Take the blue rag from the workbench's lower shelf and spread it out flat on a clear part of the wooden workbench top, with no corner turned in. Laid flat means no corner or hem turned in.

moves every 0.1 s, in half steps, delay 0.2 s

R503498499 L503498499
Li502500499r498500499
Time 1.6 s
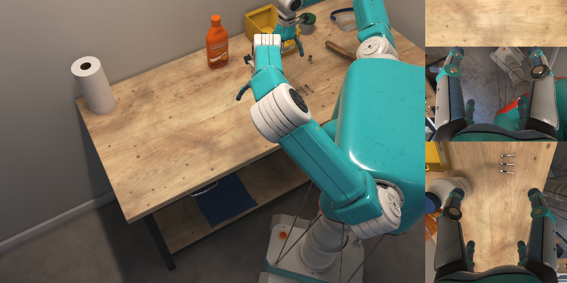C554 R555729516501600500471500404126t500427623i572500623m500572623r428500623e622680544 L529709437500600500529500596126t500573623i573500623m500427623r427500623e528638367

Li508500496r492500496
R500496500 Li514500492r486500492
Li519500488r481500488
Li516500489r484500489
Li511500492r489500492
Li507500495r493500495
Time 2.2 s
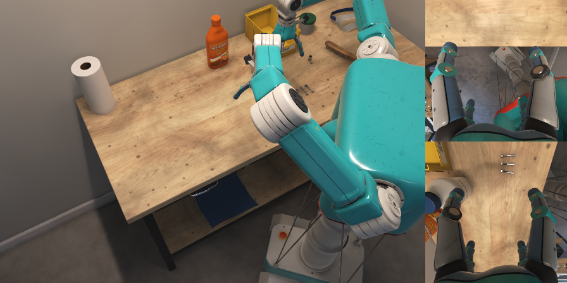C554 R555729516501600500471500404126t500427623i572500623m500572623r428500623e622680544 L529709437500600500529500596126t500573623i584500617m500427623r416500617e528638367

hold
hold
Ri502500499r498500499
Ri509500496r491500496
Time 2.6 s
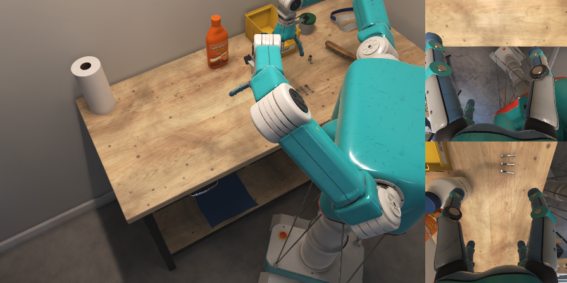C554 R555729516501600500471500404126t500427623i572500623m500572623r428500623e622680544 L529709437500600500529500596126t500573623i597500608m500427623r403500608e528638367

Ri512500494r488500494
Ri520500488r480500488
hold
Ri513500491r487500491
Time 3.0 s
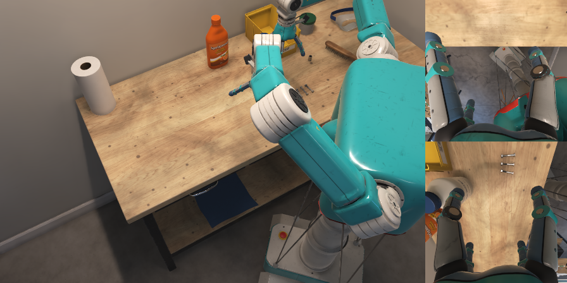C554 R555729516501600500471500404126t500427623i579500621m500572623r421500621e622680544 L529709437500600500529500596126t500573623i597500608m500427623r403500608e528638367

hold
hold
R503498497497502501500t500501500m500499500 L498498499501498498500t500499500m500501500
R513500488481510499500t500509500m500491500 L488504493508482490500t500491500m500509500
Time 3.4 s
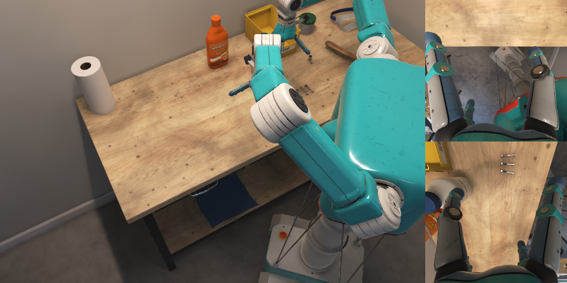C554 R555729516501600500471500404126t500427623i594500610m500572623r406500610e622680544 L529709437500600500529500596126t500573623i597500608m500427623r403500608e528638367

R524504477464520498500t500512500m500488500 L475512488516466481500t500488500m500512500
R527504470455524499500t500511500m500489500 L469518485521458476500t500489500m500511500
R524506469455526499500t500509499m500490499 L469522485521458476500t500492500m500511500
R522508468456526497500t500507500m500490500 L469522485520458478500t500493500m500511500
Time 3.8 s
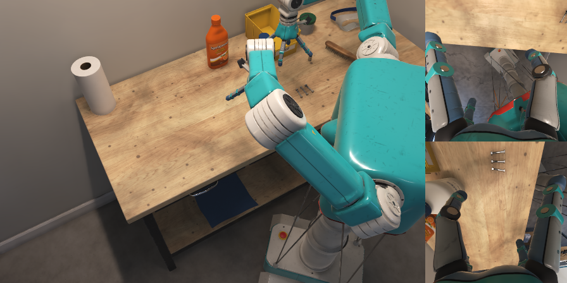C554 R558730513501599486464487408117t500435624i595500610m500565624r405500610e626677544 L526711436507600506516493598117t500565624i597500608m500435624r403500608e524640362

R522508468457526495500t500505500m500489500 L467522485520458478500m500511500
R519508464457526495500t500505500m500488500 L466522484520456478500t500495500m500511500
R513512462456528497500t500506500m500489500 L466522484520456478500t500494500m500511500
R511514461456528497500t500507500m500489500 L468522483519456480500t500493500m500511500
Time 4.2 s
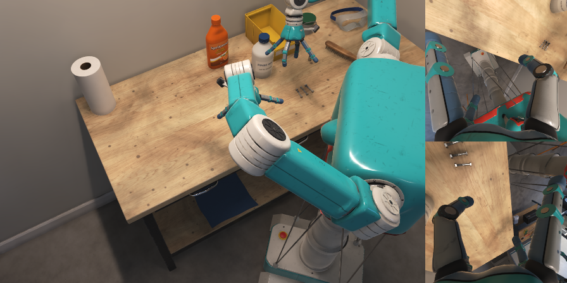C554 R563732506497589454446460426095t500445623i595500610m500553623r405500610e635671541 L519716433519595526482478596095t500555624i597500608m500447623r403500608e516645350

R510514461457526495500t500508500m500488500 L468522483520456482500t500492500m500512500e486514449
R506514459457526495500t500508500m500488500 L466522482520456482500t500492500m500512500e489514452
R503518456457528495500t500508500m500495500 L467524480520456482500t500492500m500512500e491514453
R501520455457528493500t500509500m500495500 L466524477518456483500t500492500m500513500
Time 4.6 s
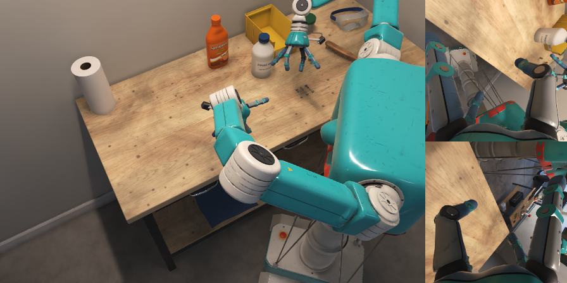C554 R565734496488570429432442455075t500452623i595500610m500540623r405500610e638668539 L512721430521586547448470580075t500548624i597500608m500459624r403500608e512649339

R497520454457526493500t500511500 L467522476518454483500t500488500m500512500
R495522448457526493500t500508498i501500499m500485496r499500499 L467520474519454484500t500487500m500506500
R492526445457526493500t500503500i502500498m500499500r498500498 L467522469519454486500t500487499m500505499
R487528441456526491500t500506499i501500499m500493498r499500499 L465522464518454488500t500494499m500504499
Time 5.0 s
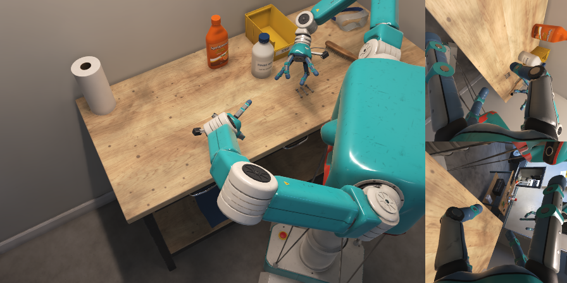C554 R565738486474545414423437490057t500463623i595500610m500533623r405500610e638673541 L504727426513576564421469552051t500538624i597500608m500473624r403500608e510652329

R484530438457526489500t500501501i502500498m500506501r498500498 L464522462520454489500t500492497i498500501m500515494r502500501
R482532432458526487500m500504501 L465522460522452489500t500497500i499500500m500501500r501500500
R479532429460526486500i503500497r497500497 L465522453521452491500t500497501
R478536422459526483500 L465522447522454494500t500498501
